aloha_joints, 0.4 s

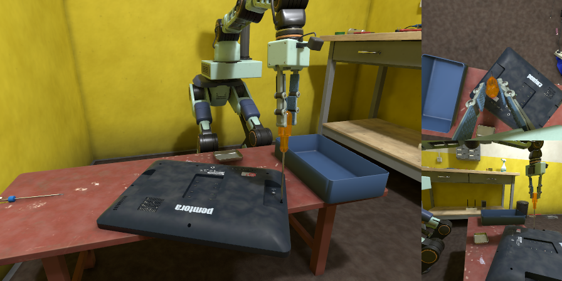R joints 3 75 -14 25 14 73 144, 776 -76 262, 15 -2 -99, 45 -89 9, 32. Torso joints 122. Camera 1342 -416 443, -91 22 -36, 24 97 -1
[0.049, 1.306, -0.244, 0.429, 0.241, 1.267, 2.522, 0.23, 0.122]

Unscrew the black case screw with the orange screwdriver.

[0.047, 1.300, -0.243, 0.449, 0.241, 1.252, 2.519, 0.00, 0.122]
